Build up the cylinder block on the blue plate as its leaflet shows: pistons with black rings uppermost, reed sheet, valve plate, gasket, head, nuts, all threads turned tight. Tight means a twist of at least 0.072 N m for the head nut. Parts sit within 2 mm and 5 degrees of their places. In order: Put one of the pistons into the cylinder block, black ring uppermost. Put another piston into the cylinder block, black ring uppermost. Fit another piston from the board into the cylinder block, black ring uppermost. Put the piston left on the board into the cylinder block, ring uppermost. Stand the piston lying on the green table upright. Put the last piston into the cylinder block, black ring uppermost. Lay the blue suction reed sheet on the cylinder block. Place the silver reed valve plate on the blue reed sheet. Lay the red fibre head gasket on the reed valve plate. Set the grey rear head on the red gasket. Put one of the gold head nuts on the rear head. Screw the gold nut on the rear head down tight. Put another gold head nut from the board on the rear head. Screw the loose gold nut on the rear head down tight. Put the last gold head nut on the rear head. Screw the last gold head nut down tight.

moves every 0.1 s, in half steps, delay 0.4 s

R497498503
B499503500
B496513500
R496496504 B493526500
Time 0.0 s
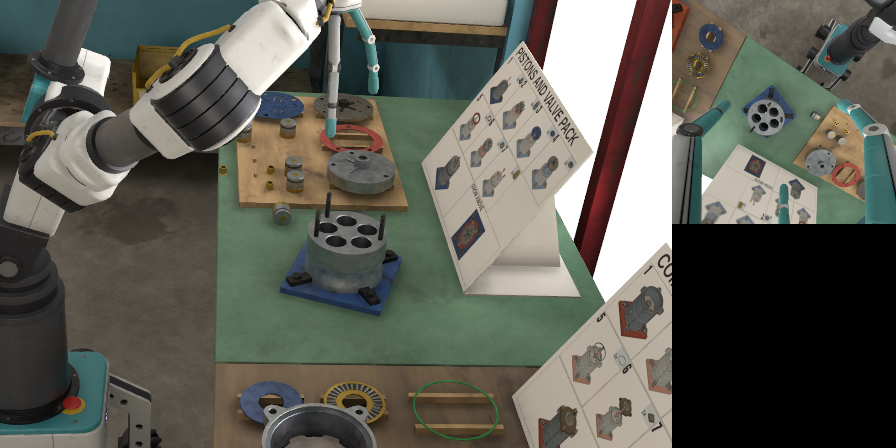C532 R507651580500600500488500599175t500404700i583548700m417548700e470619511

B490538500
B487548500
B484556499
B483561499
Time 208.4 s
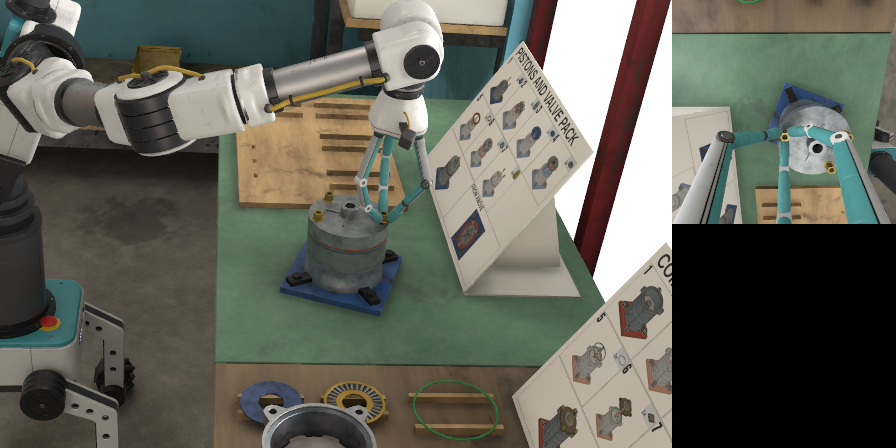C532 R534690569500600501429500570008t500491699i510506699m491506699e450647555

R497496503500664500500
R497496503500664500500
R497496503500658500500i485494494m512490494e505494507
R497496503500628500500
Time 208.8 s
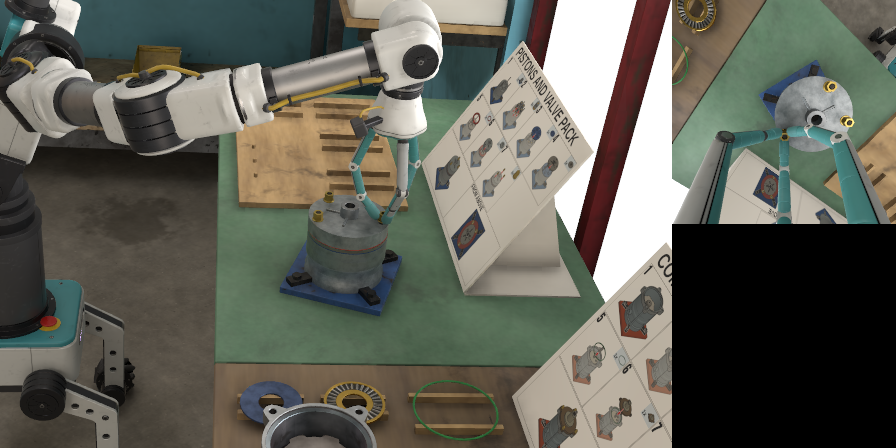C532 R534690568500600500498500600008t500491699i510506699m491506699e449647555

R497496503500584500500t500507498i489496496m509493496
R497496503500504500500t500503499i496498499m503498499
R497496503500428500500t500500499i501500500m500501500
R497496503500372500500t500499500i502501500m499501500
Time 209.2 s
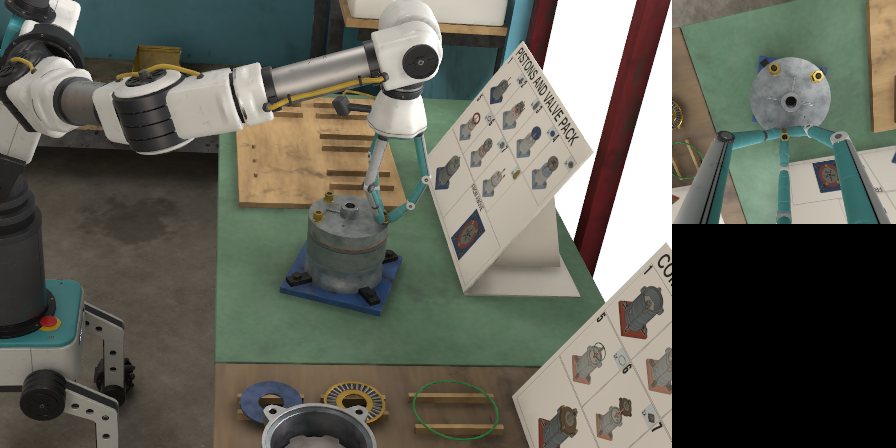C532 R534690568500600500577500564008t500490699i510506699m491505699e449646555

R497496503500346500500t500499500i502501500m499502500
R497496503500336500500t500498500i502501500m499502500
R497498503500334500500t500498500i502501500m498502500
R497498503500334500500e503504503
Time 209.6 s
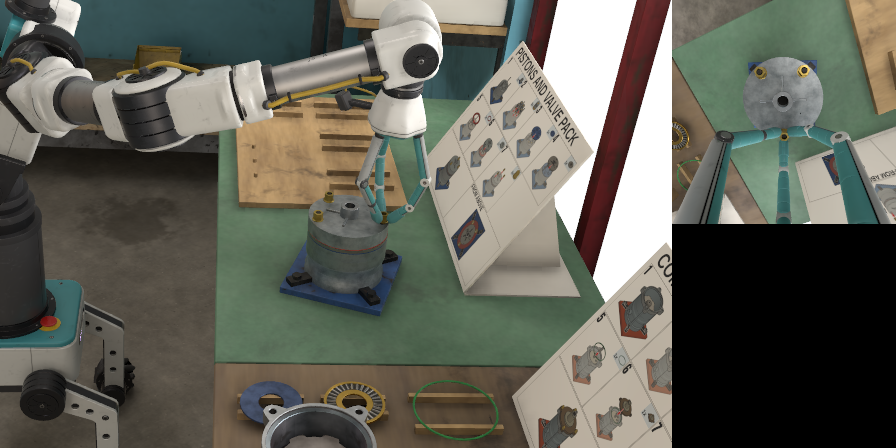C532 R534690569500600500552500586013t500488699i512507699m489506699e449646555

R496498502500334500500t500499500m498501500
R496496502500332500500t500499500
R496496502500332500500t500498500
R499498501500332500500
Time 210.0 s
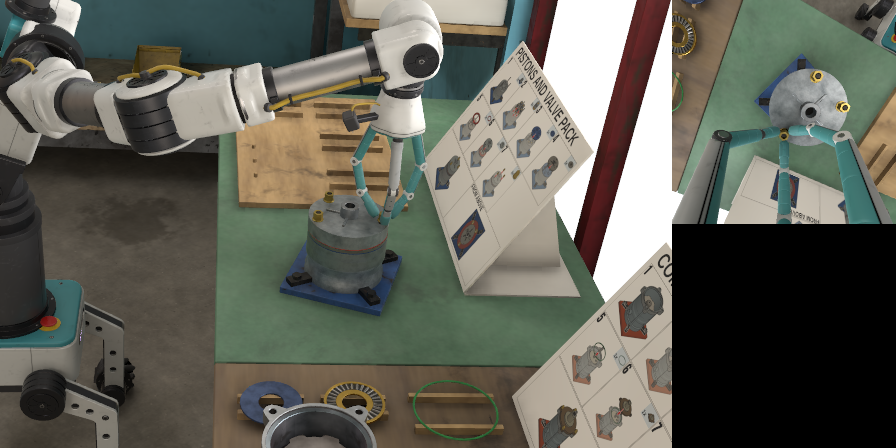C532 R534690569500600500466500594017t500486699i514508699m487508700e450647555

R499498501501332499500
R499496501501332499500e504504504
R496496502501332499500
R496496502500332500500
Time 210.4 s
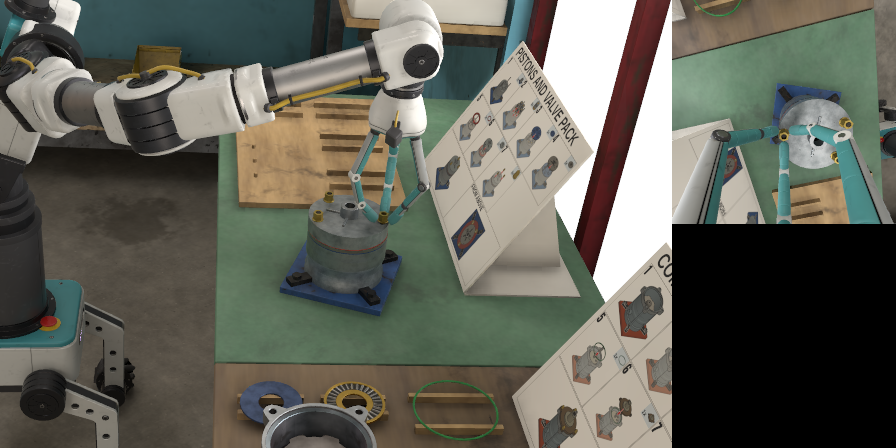C532 R534690569500600500405500532019t500484699i514508699m486508700e450647555

R497496503500332500500
R497498503500332500500
R499498501501332499500e504502504
R497496503501334499500
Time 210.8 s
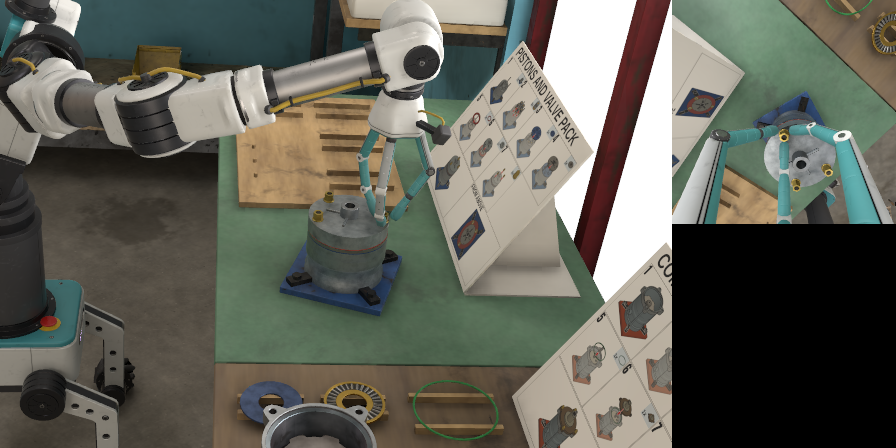C532 R534690569499600501416500446020t500484699i514508699m486508700e450648555

R496496502500334500500
R497496503500332500500
R499498501500332500500t500502500i498499500m502498500
R499498501500332500500t500504500i496498500m504497500
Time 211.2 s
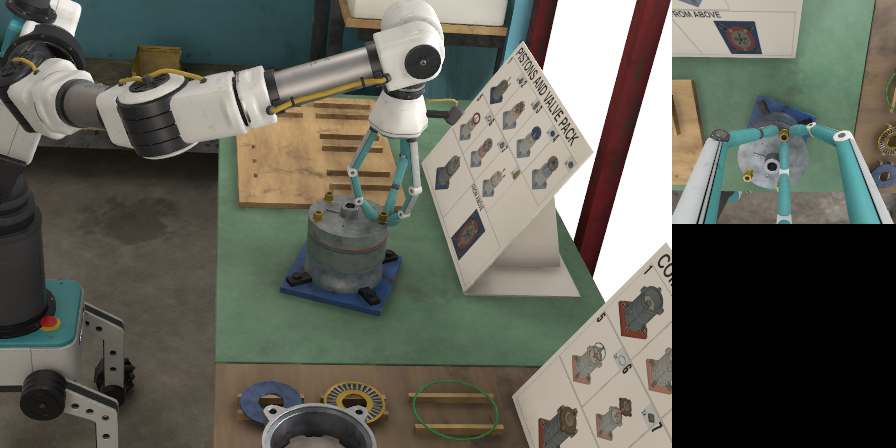C532 R534690569499600500490500400020t500484699i514508699m486508700e450648555

R496498502500340500500t500504500i496498500m504497500
R496496502500382500500t500504500i496498500m505498500
Rt500499500i496497500m501500500e501500501
R497496503500470500500t500501500i498498499m503499499
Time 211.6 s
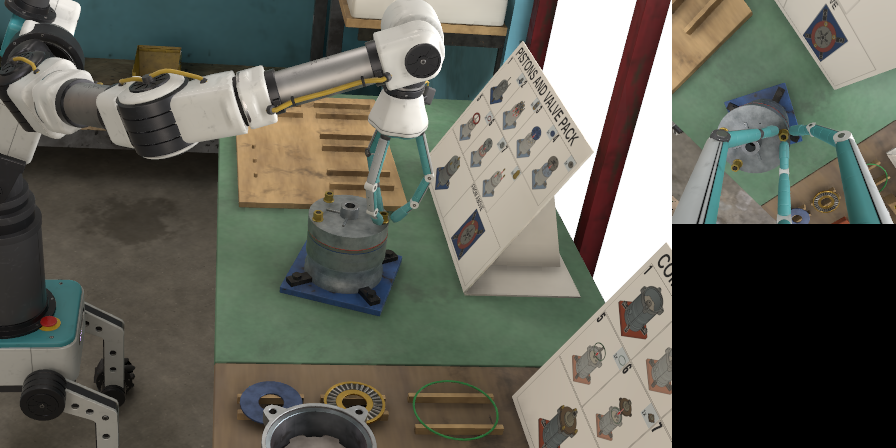C532 R534690569499600500564500423015t500486699i512507699m488507700e451648555

Rt500506498i493495497m507496497
Rt500509497i490494495m511494495
Rt500506498i492495497m509495497
R496496502500508500500t500507498i491494496m510494496
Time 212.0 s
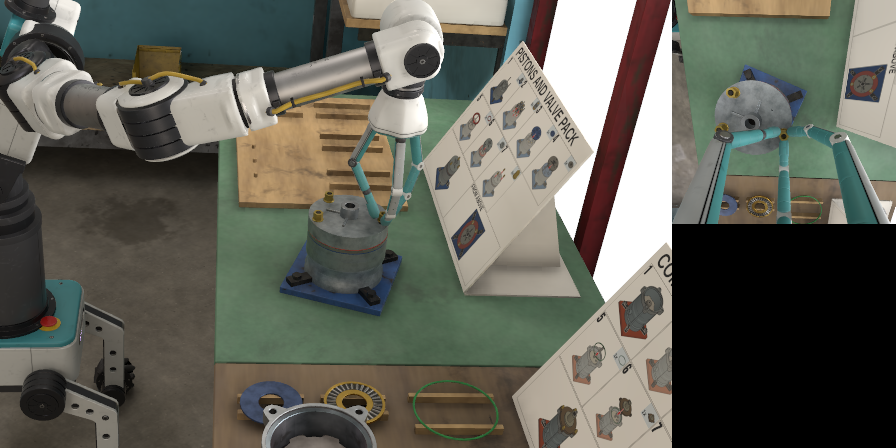C532 R534690569500600500593500464011t500487700i510506700m490506700e451649555

R496496502500550500500
R496496502500598500500i490494496e503498506
R497496503500636500500m511494496
R497496503500654500500i489494496
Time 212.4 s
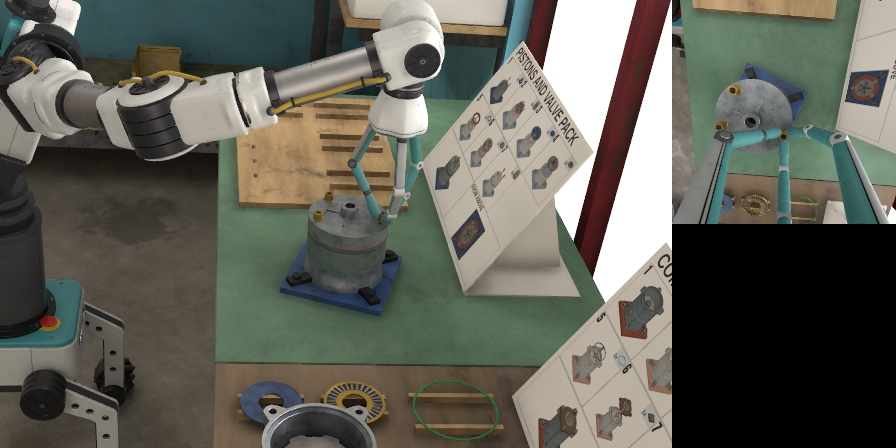C532 R534690569500600500594500465009t500488699i509506699m491505699e451649555

R497496503499660499500t500508497i488494495m512493495
R497496503499662499500t500510496i486493494m513492494
R497496503499662499500e502500504
R497496503500664500500t500509497m514491494
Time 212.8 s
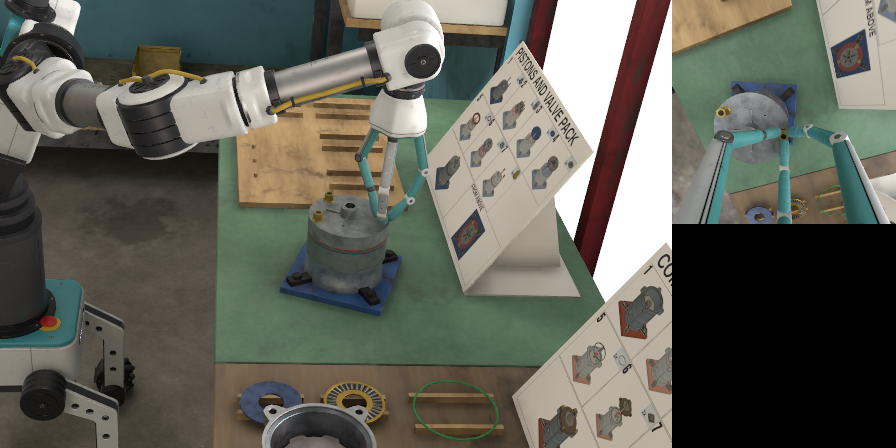C532 R534690569499600500548501413009t500489699i509505699m491506699e451648555

R497496503500664500500
R497496503500664500500
R497496503499664499500e500498503
R497496503499664499500
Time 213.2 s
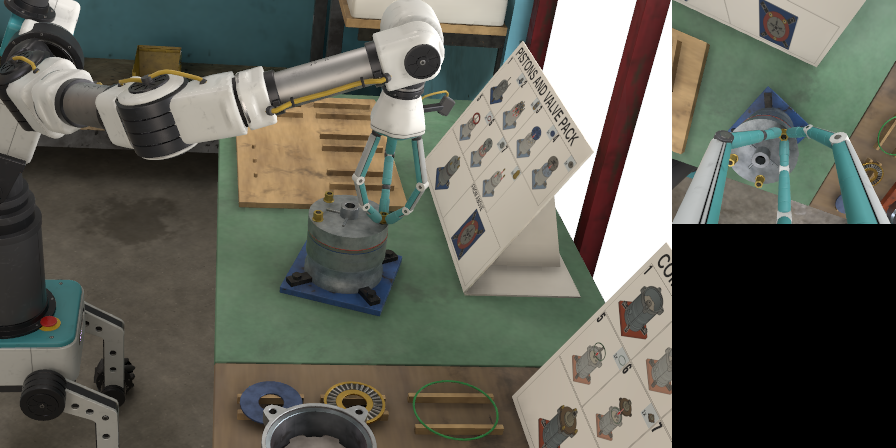C532 R534690569499600500464500407008t500489699i509506699m491505699e450648555

R499496501499664499500
R499496501500664500500
R499496501500664500500
R497496503500664500500e504500504
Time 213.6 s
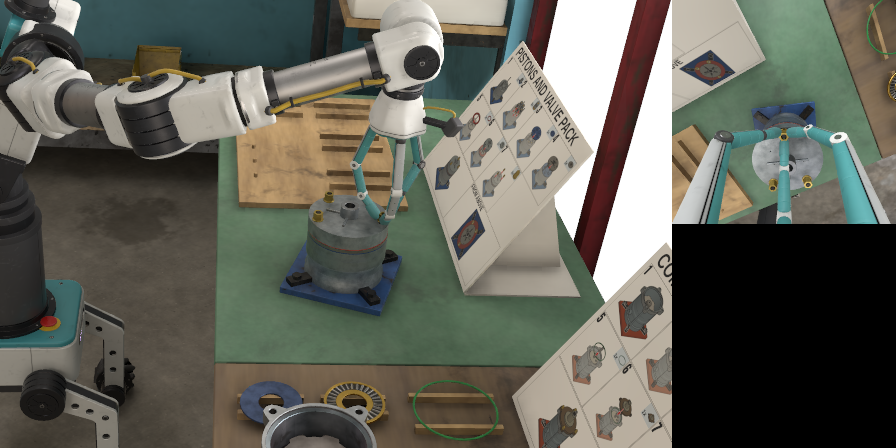C532 R534690569500600500409500458008t500489699i509506699m491505699e450648555

R497496503500664500500
R497496503500664500500
R499498501500664500500
R499496501500664500500e502498504
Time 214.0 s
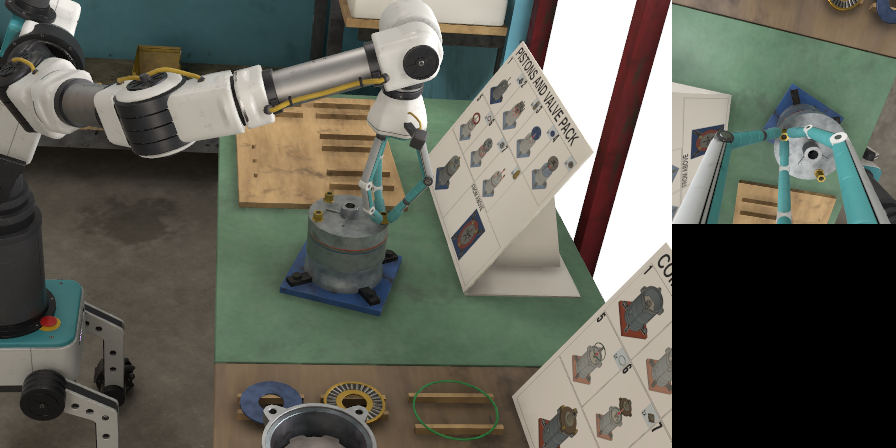C532 R534690569500600501410500543008t500490699i509506699m491506699e450648555

R497496503499664501500
R497496503499664501500
R497496503499664501500
R497496500499658499500
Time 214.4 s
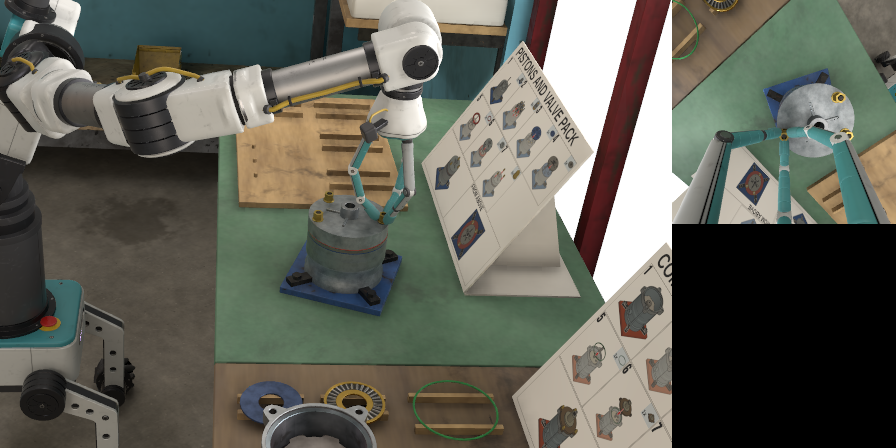C532 R534691569500600500476500597008t500489699i509506699m492506699e449647555

R496496502499628499500e504498504
R496496502500584500500t500507498i489495496m510494496
R496496502500504500500t500502500i496498499m504498499
R496496502500428500500t500499500i501500500m499500500
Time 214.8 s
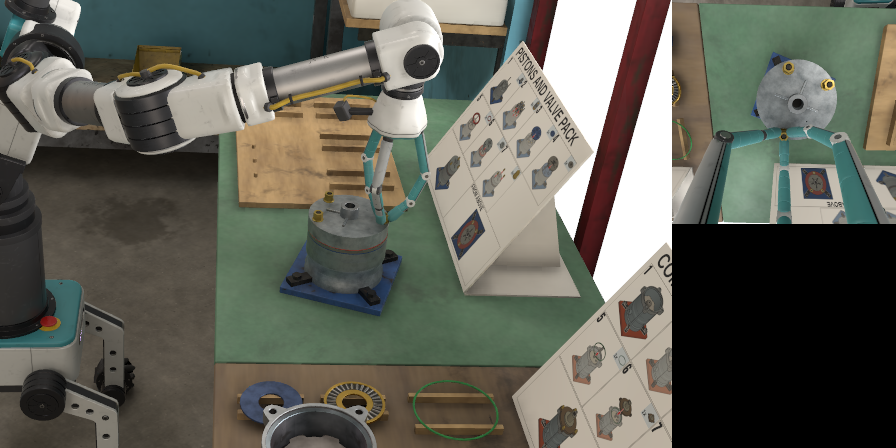C532 R534691569500600500567500575008t500489699i509506699m492505699e450647555

R496496502500372500500t500499500i501500500m499500500
R496498502500346500500t500498500i502500500m499501500e506504503
R499498501500336500500t500498500i502501500m499502500
R499496501500334500500t500497499i502501499m499502499
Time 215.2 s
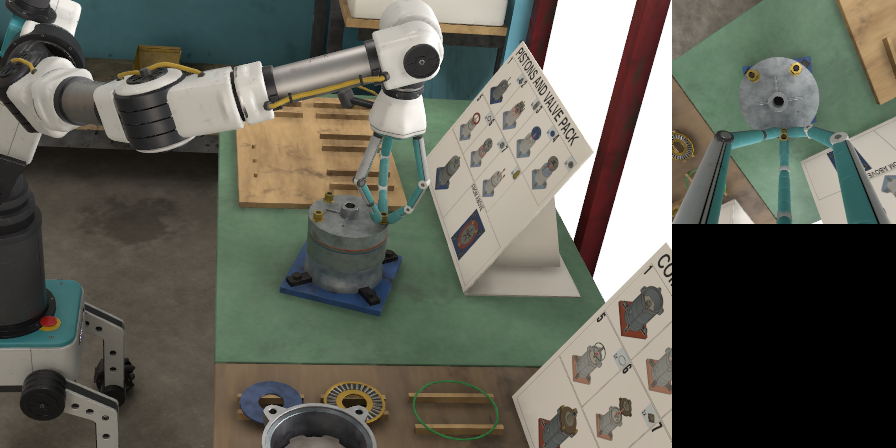C532 R534690569500600500574500567010t500488699i510507700m490506700e449646555

R497496503500332500500t500499499
R497498503500332500500t500499500i502500500m498501500
R496498502500332500500m498501500e506506503
R496498502500332500500t500499501
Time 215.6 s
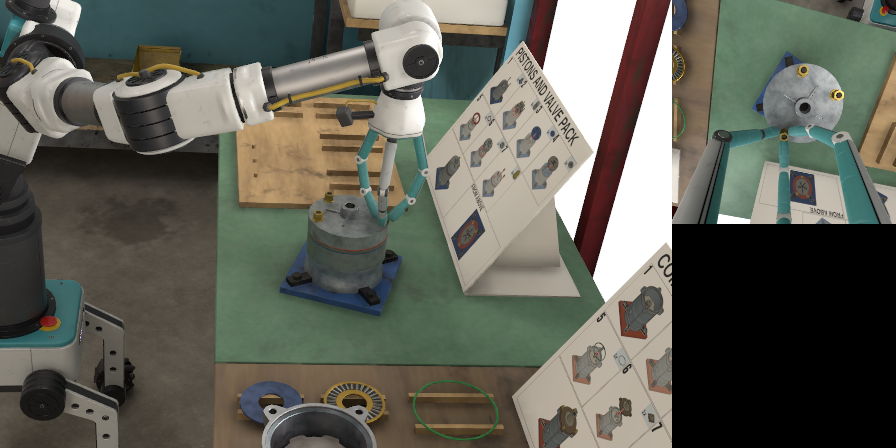C532 R534690569500600500499500600016t500485699i512508699m488507700e449647555

R496496502500332500500m499500500
R497496503500332500500
R497496503500334500500e509504505
R497498503500334500500
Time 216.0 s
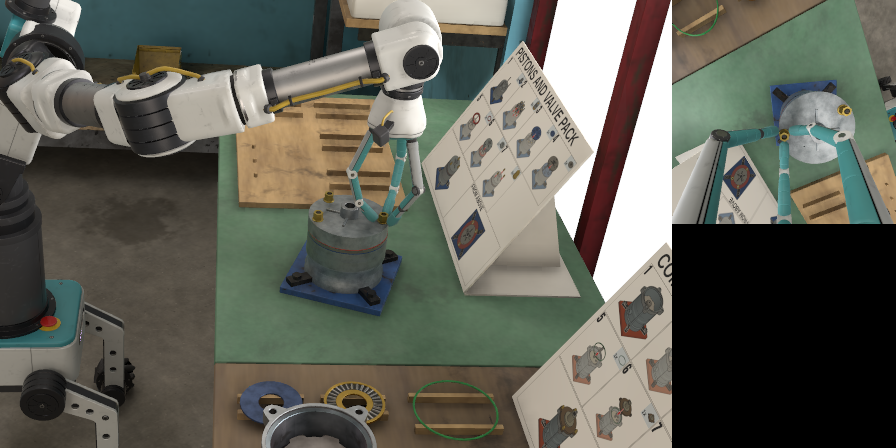C532 R534691569500600500421500561019t500484699i514508699m487508699e450647555

R497496503501332499500
R499496501501332499500
R499498501500332500500e506504505
R497498500500332500500
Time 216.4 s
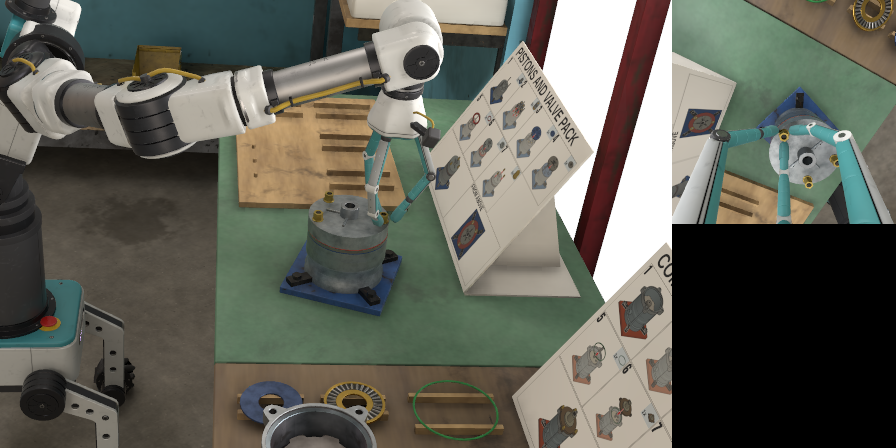C532 R534690569500600500403500477019t500484699i514508699m486508699e450648555

R497496503500332500500
R496496502500332500500
R497496503500332500500e504504504
R497498503500332500500t500503500i498499500m502499500
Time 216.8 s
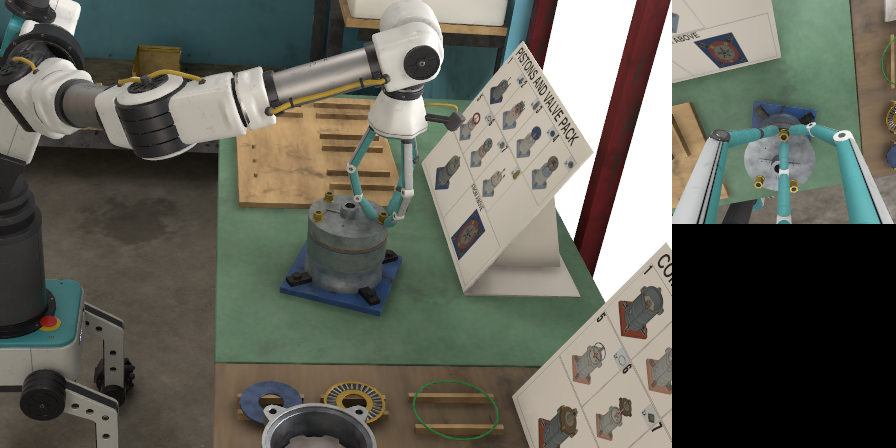C532 R534691569500600500458500409019t500484699i514508699m486508699e450648555

R497496503500332500500t500505500i496498500m504498500
R497496503500342500500t500505500i496498500m504498500
R496498502500384500500t500505500i496498500m504498500
R497498500500432500500t500499500i496498500m499500500
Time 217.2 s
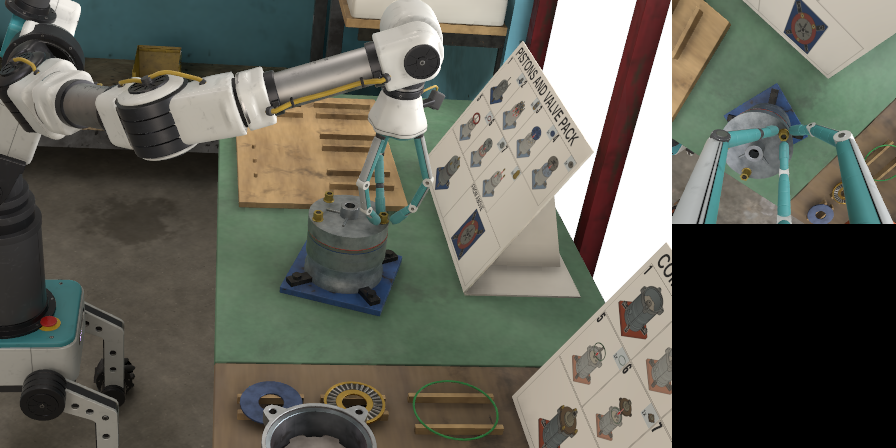C532 R534690569500600500555500416017t500485699i513507699m487508699e450648555

R497498500500470500500t500501500i499500500m501499500
Rt500506498i494496498m506497498
Rt500510497i490494496m511494496
Rt500506498i494496497m506497498
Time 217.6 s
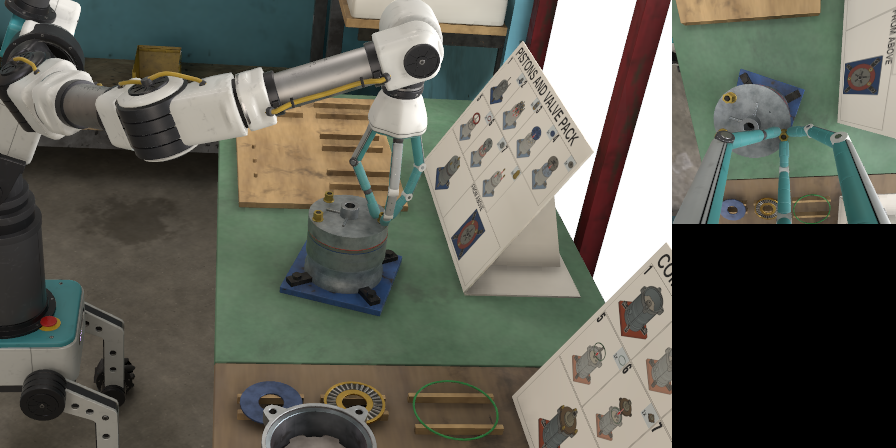C532 R534690569500600500593500462012t500487700i510506700m489506700e451649555

R497496503500508500500t500507497i492495496m507495497
R497496503500550500500t500508497i490494496m509495497e503496506
R497496503500596500500
R497496503500634500500
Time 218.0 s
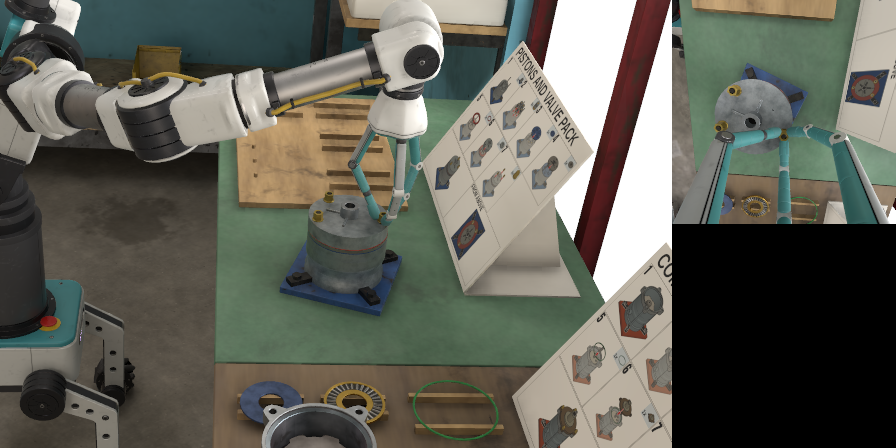C532 R534691569500600500594500465009t500489700i509506699m491506699e451649555

R497496503500652500500i490495496m508494496
R499496501500660500500t500509497i488494495m510493495
R497496503500664500500t500510497i487493495m511492495
R496496502499664499500t500511496i486492494m513492494
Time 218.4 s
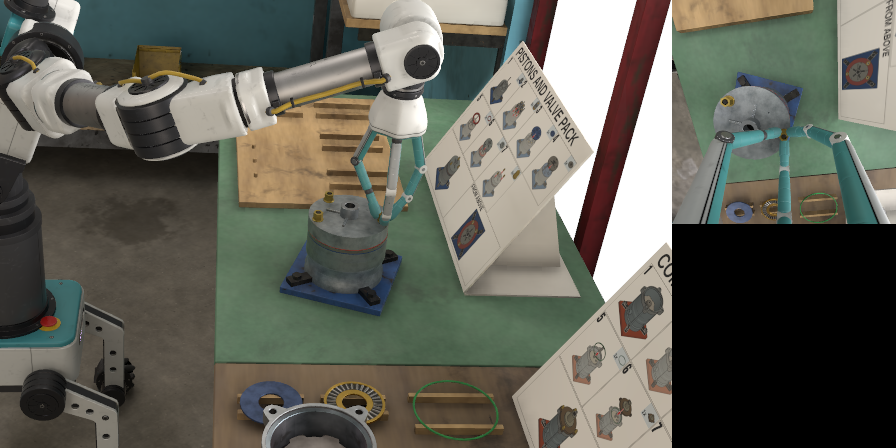C532 R534691569499600500566500425009t500489699i509505699m491506699e450648555

R496496502499664499500
R496496502500664500500
R497496503500664500500
R497496503500664500500
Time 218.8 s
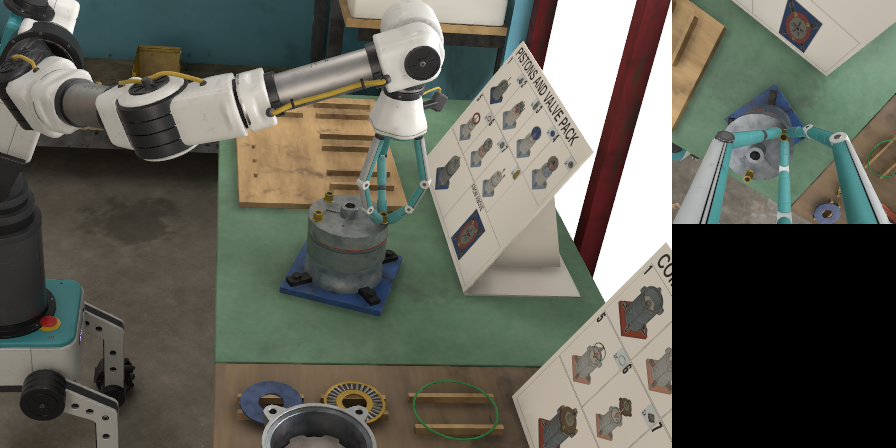C532 R534691569500600500485500401008t500489699i509505699m491506699e451649555

R497496503500664500500
R497496503500664500500
R497496503500664500500
R497496503500664500500
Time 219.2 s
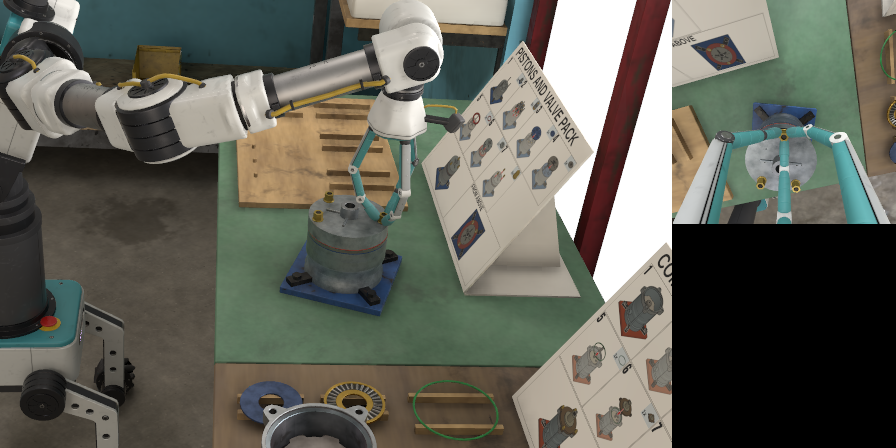C532 R534691569500600501414500448008t500490699i509505699m491506699e451649555

R497496503499664501500i487493495m513491495
R497496503499664501500
R497496503499664501500
R497496503500664500500i485493494
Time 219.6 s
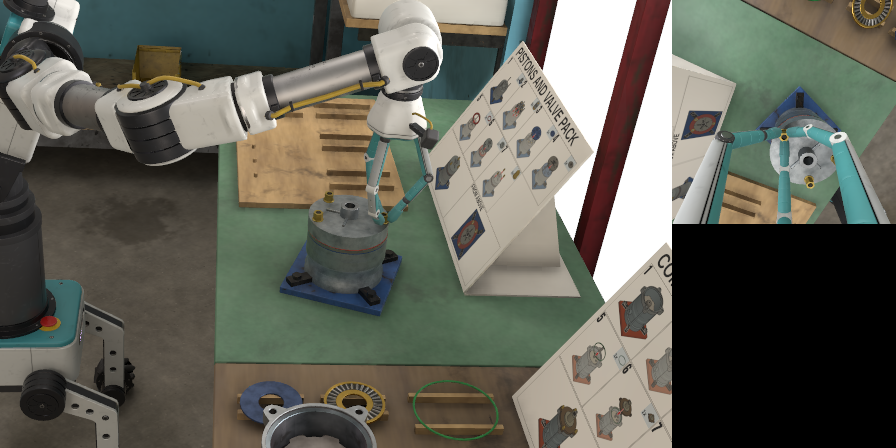C532 R534691569500600501406500533008t500490699i509505699m491506699e450650554

R497496503499664499500
R497496503499664499500
R497496503500664500500
R499496501500664500500
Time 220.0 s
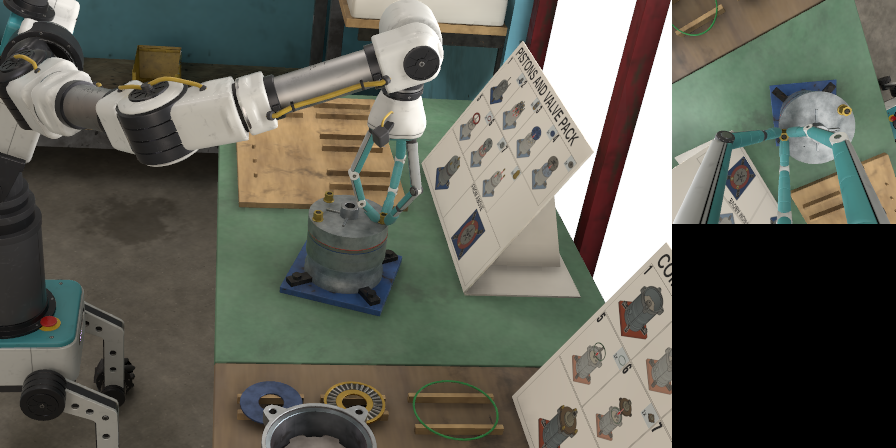C532 R534691569500600500455500589008t500490699i509506699m491506699e451650555

R499496501500658500500
R497496503500628500500
R497496503500584500500t500508498i490495496m509493496
R497496503500502500500t500503499i497498499m503498499
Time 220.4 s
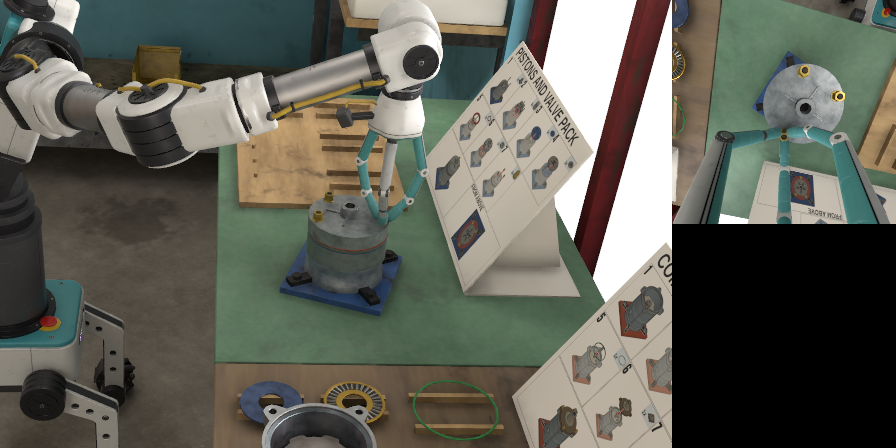C532 R534691569500600500550500586008t500490699i509506699m491506699e451651555

R497496503500428500500t500499500i501500500m500501500
R496496502500372500500i501501500m499501500
R497496500500346500500t500499500i502501500m499501500
R497496500500336500500t500498500i502501500m498501500
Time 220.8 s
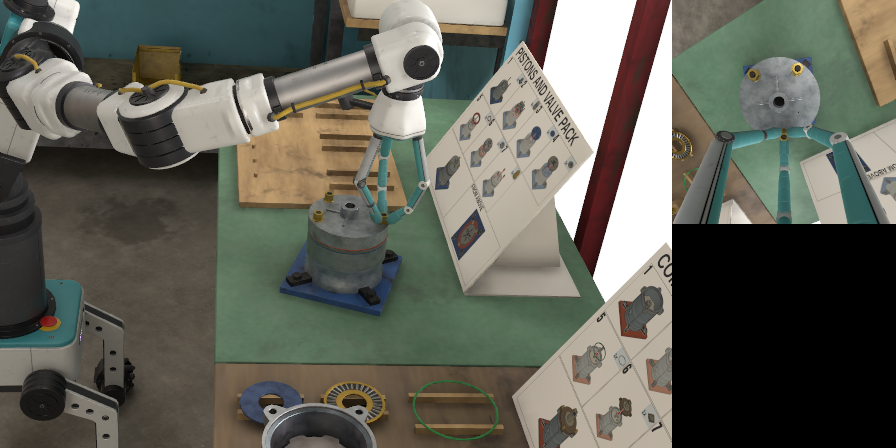C532 R534691569500600500578500562010t500489699i509506699m491506699e451651555

R497496503500334500500t500497500i503501500m498502500
R497498503500334500500t500498499
R497498503500332500500t500499500
R497498503500332500500m499500500
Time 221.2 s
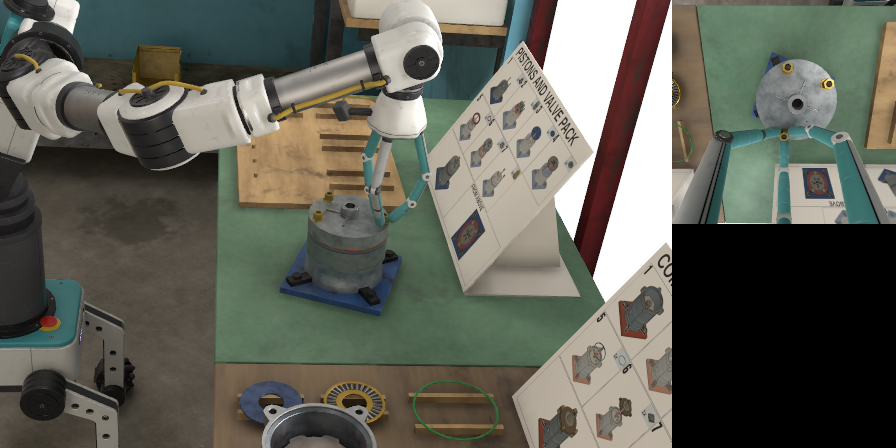C532 R534691569500600500521500598014t500487699i512508700m488507700e452652555

R496496502501332499500
R496496502501332499500t500499500
R497496500501332499500
R499498501500332500500e493474502
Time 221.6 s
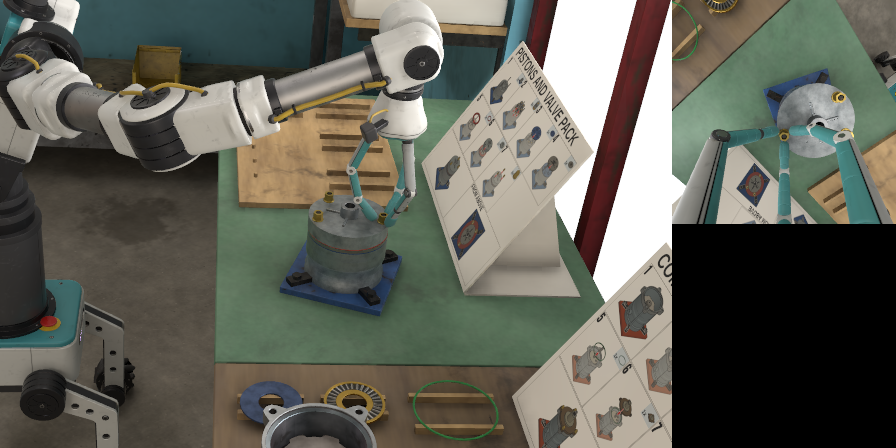C532 R534691569500600500428500570019t500484699i514508700m487508700e452652555

R499496501500334500500
R497496503499334499500
R496494502501334499500
R496498502501332499500
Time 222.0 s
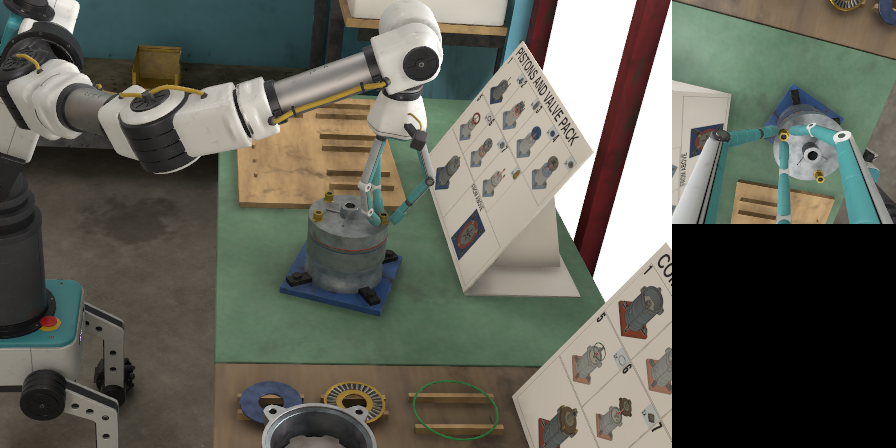C532 R534691569500600501400500498019t500484699i514508700m486508700e452652555

R497498500500332500500
R496496502500332500500
R497496503500332500500
R497496503500332500500
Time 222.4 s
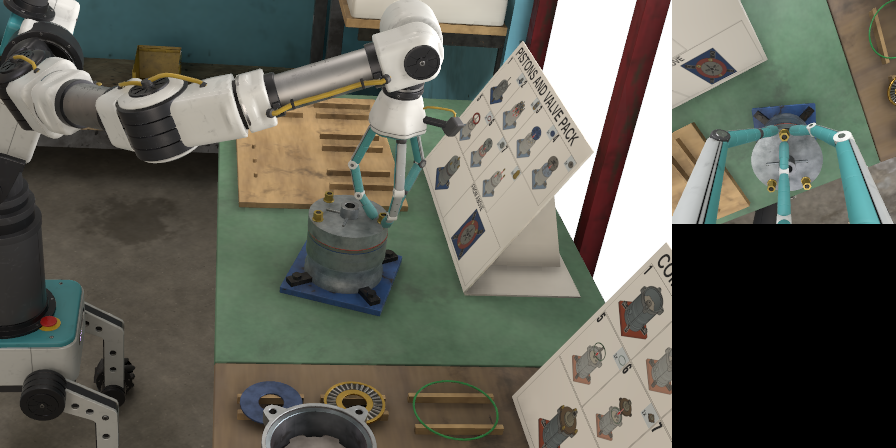C532 R534691569500600500448500415020t500483699i514508700m486508700e451649555

R497498503500332500500t500502500i497498500m503498500
R497498503500332500500t500505500i495497500m505497500
R497498503500340500500
R497496503500382500500t500505500i495497500m501499500
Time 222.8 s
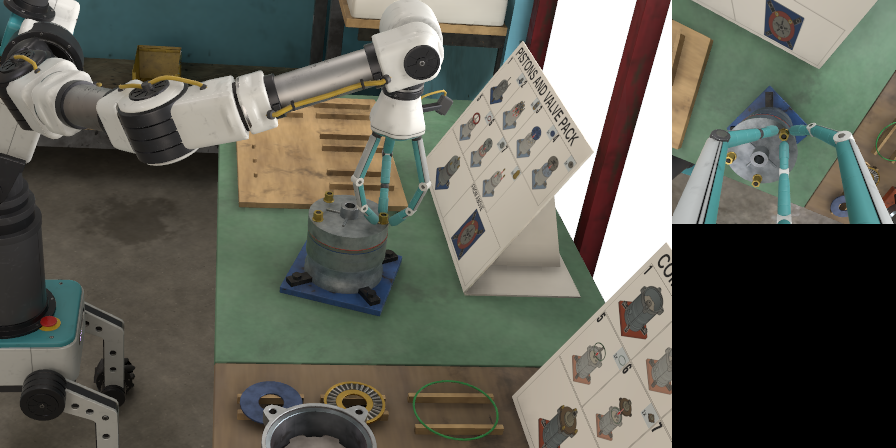C532 R534691569500600500524500403020t500483699i514508700m486508700e451650555

Rt500502499i496497498m504498498
Rt500505498i492494496m510495496
R497496500500490500500t500509496i487492494m515492494
Rt500510496i487492494m515492494
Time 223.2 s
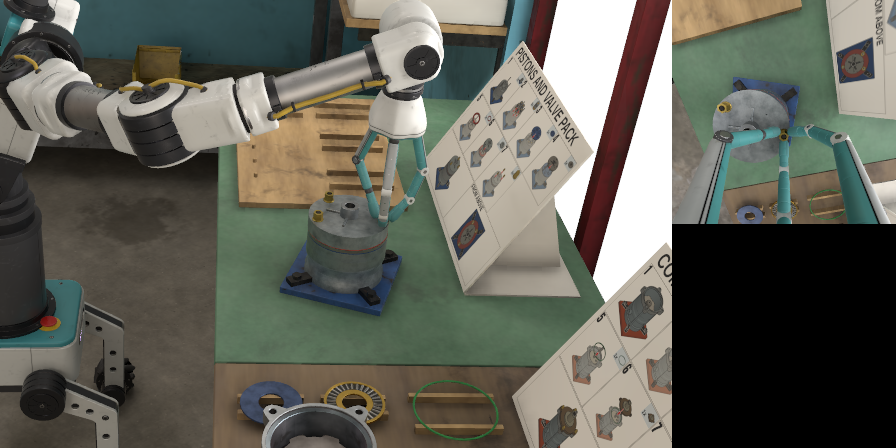C532 R534691569500600500591500458011t500488700i510506700m489506700e451651555

hold
hold
R497496503500550500500
R497496503500598500500
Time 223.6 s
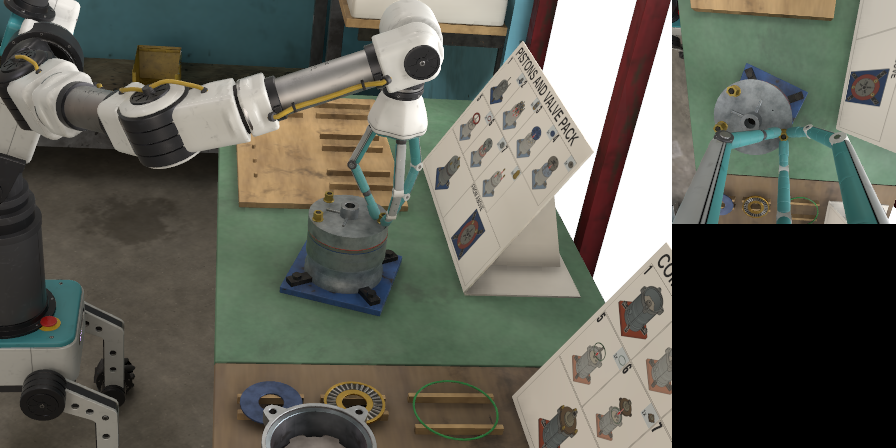C532 R534691569500600500594500465008t500489699i509505699m491505699e451651555

R497496503500638500500
R497496503500654500500
R497496503500660500500
R497496503500664500500
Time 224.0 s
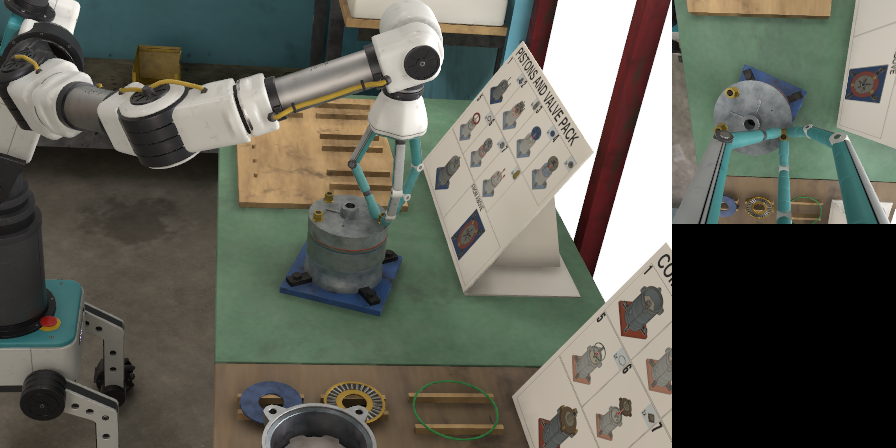C532 R534691569500600500580500440008t500489699i509505699m491505699e451651555

R497496503500664500500e503498503
R497496503500664500500
R497496503499664499500
R497496503499664499500
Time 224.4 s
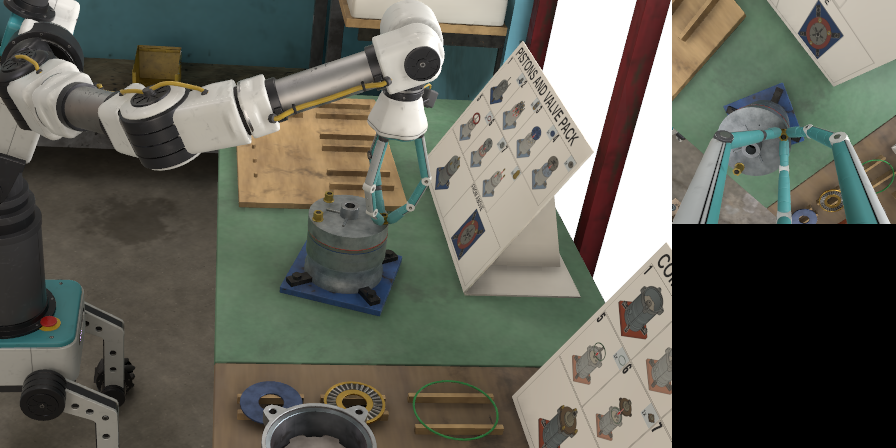C532 R534691569499600500518500402008t500489698i509505699m491505699e452652555

R497496503500664500500
R497496503500664500500
R499496501500664500500i486493494m513491494
R499496501500664500500e503500503
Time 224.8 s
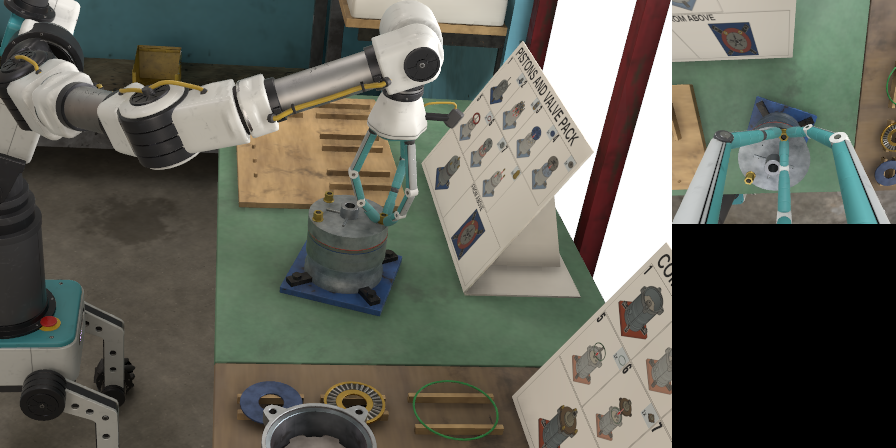C532 R534691569500600500436500423008t500489698i509505699m491506699e451651555

R497496503500664500500
R497496503500664500500
R497496503500664500500
R497496503500664500500
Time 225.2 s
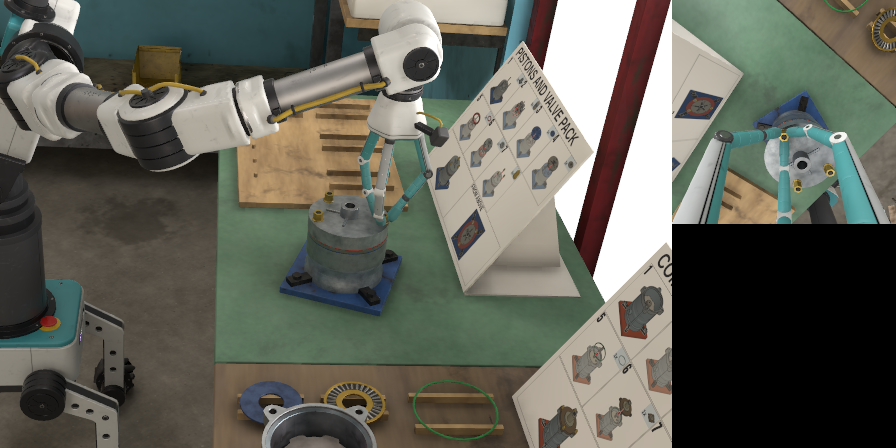C532 R534691569500600501400500501008t500490698i509506699m491506699e451652554

R499496501499664501500e505496507
R499496501499664501500
R499496501500664500500
R497496503500664500500
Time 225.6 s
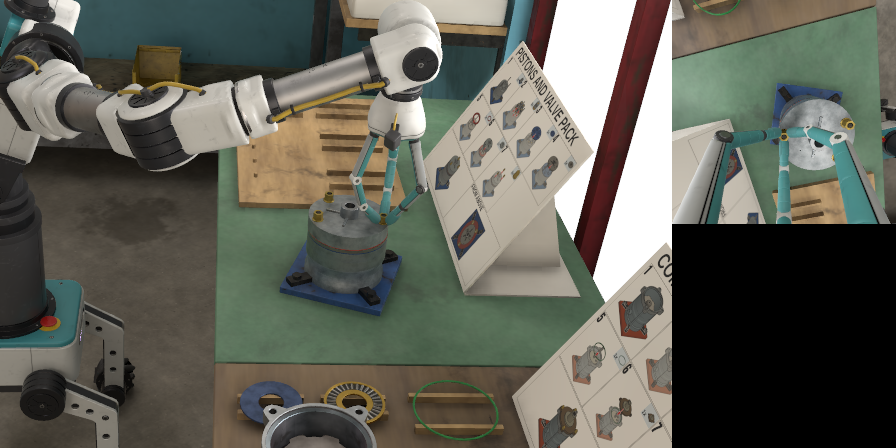C532 R534691569501600501446500584008t500489698i509506699m491505699e451652554

R497496503500664500500
R497496503500658500500
R497496503500628500500
R497496500500584500500t500506498i489494496m510494496
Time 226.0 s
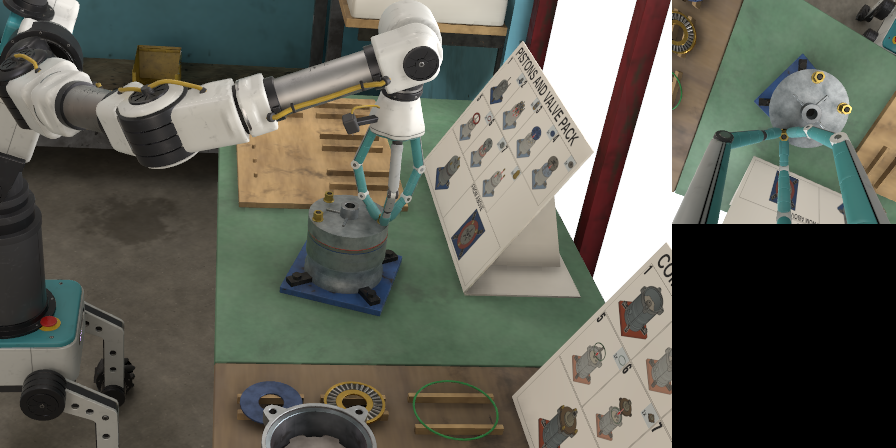C532 R534691569500600500519500598008t500489698i509506699m491505699e451651554

R497496500500504500500t500502500i496498499m503498499
R496496502500428500500t500499500i501500500m500501500e503496503
R496496502500372500500i501501500m499501500
R497496503500346500500t500498500i502501500m499501500
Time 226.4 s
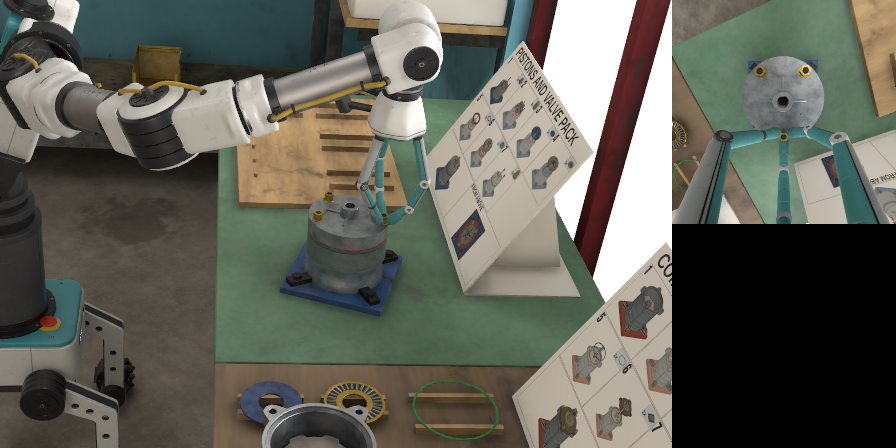C532 R534691569500600500581500558009t500489698i509506699m491505699e451652555

R497496503500336500500t500498500i502501500m498501500
R497496503500334500500
R496496502499332499500
R496498502499332499500i502500500m498502500
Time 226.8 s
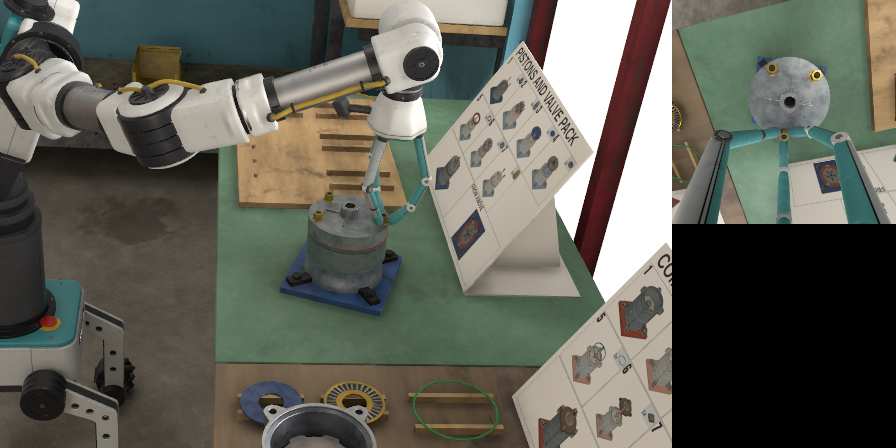C532 R534691569500600500542500591013t500487699i511508700m489506700e451651555

R497498500500332500500t500499501
R499498501500332500500e504498504
R499496501500332500500t500499501
R497496503500332500500t500499500
